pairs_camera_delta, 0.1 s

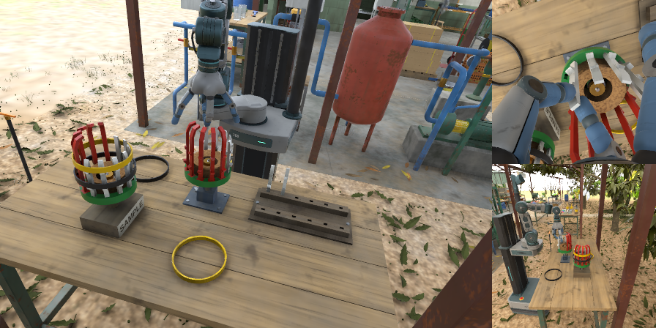R -125 -141 962, -10 82 56, 25 57 -78, 2, tips 0 -10 157, 97 0 156, 0 11 157, -98 0 156. Base. Camera 714, 10 -82 -56

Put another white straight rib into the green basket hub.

position x=-1 y=+2 z=+0 rotation rx=+0.0 ry=-0.1 rz=-0.1 grip=-2 thumb thumb_x=+0 thumb_y=+12 thumb_z=-7 index index_x=+0 index_y=+0 index_z=+0 middle middle_x=+0 middle_y=-20 middle_z=-12 ring ring_x=+0 ring_y=+0 ring_z=+0 | base forward=+0 left=+0 turn_left=+0.0
